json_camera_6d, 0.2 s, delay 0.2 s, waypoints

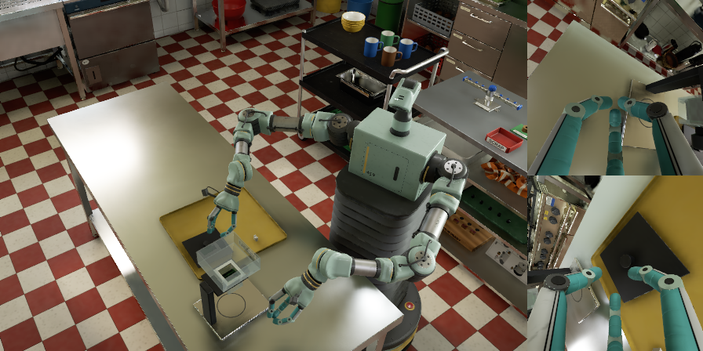R -177 201 1830, -39 92 6, 51 16 85, 44, tips 0 -30 146, 26 15 146, -26 15 146. L 33 424 1511, -65 72 25, -75 -55 -36, 11, tips 0 13 147, 12 -7 147, -12 -7 147. Base. Camera 1453, 0 -75 -66
{"right": {"position": [-0.177, 0.201, 1.830], "rotation": [-0.768, -0.361, 0.529, 0.507, 0.163, 0.847], "gripper": 0.044, "thumb": [0.000, -0.030, 0.146], "index": [0.026, 0.015, 0.146], "middle": [-0.026, 0.015, 0.146]}, "left": {"position": [0.033, 0.424, 1.511], "rotation": [0.123, 0.424, -0.897, -0.748, -0.554, -0.365], "gripper": 0.011, "thumb": [0.000, 0.013, 0.147], "index": [0.012, -0.007, 0.147], "middle": [-0.012, -0.007, 0.147]}, "base": [0.000, 0.000, 0.000]}

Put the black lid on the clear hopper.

{"right": {"position": [-0.192, 0.208, 1.842], "rotation": [-0.735, -0.452, 0.506, 0.516, 0.111, 0.849], "gripper": 0.045, "thumb": [0.000, -0.031, 0.146], "index": [0.025, 0.015, 0.147], "middle": [-0.026, 0.015, 0.146]}, "left": {"position": [0.033, 0.423, 1.512], "rotation": [0.122, 0.431, -0.894, -0.749, -0.551, -0.368], "gripper": 0.011, "thumb": [0.000, 0.014, 0.147], "index": [0.013, -0.006, 0.146], "middle": [-0.011, -0.007, 0.147]}, "base": [0.000, 0.000, 0.000]}
